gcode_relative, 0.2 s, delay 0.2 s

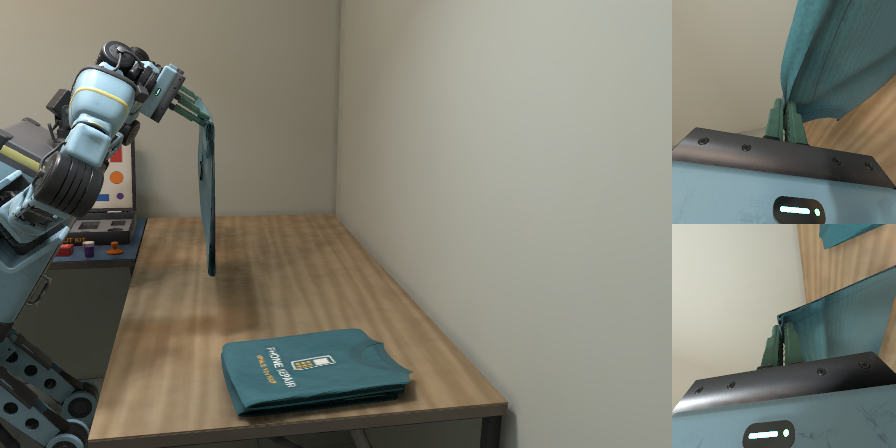R 468 -315 1304, 85 0 -53, -53 0 -85, 4. L 464 312 1306, 85 1 -52, -52 0 -85, 5. Base. Camera 435 -1766 1425, 22 95 -24, 98 -22 3

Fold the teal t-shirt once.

T1 G91 G1 X-0.2 Y0.1 Z4.7 A-0.2 B-0.3 C0.1 S2.4
T2 G91 G1 X-1.2 Y0.0 Z4.5 A0.0 B-0.8 C-0.3 S0.0
